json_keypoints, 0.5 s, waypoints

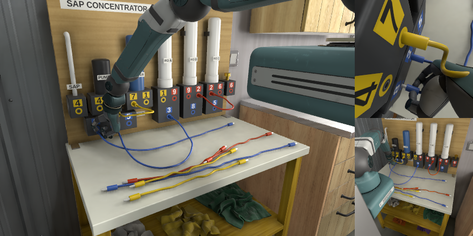R 726 326 66, 49 68 -55, -4 -61 -79, 0, tips 16 36 106, 18 58 107, 6 44 63. Camera -135 478 404, 82 -48 -32, -51 -86 1
{"arm": {"points": [666.7, 244.9, 131.6, 726.2, 332.4, 74.1, 725.5, 319.9, 57.9], "thumb": [16.5, 35.8, 105.8], "index": [18.4, 58.2, 107.0], "middle": [6.4, 44.3, 63.0]}}

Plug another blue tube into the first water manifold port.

{"arm": {"points": [673.4, 250.0, 133.4, 731.8, 338.2, 75.9, 731.4, 325.9, 60.1], "thumb": [19.9, 51.1, 96.9], "index": [21.8, 43.1, 97.9], "middle": [6.4, 43.8, 63.6]}}
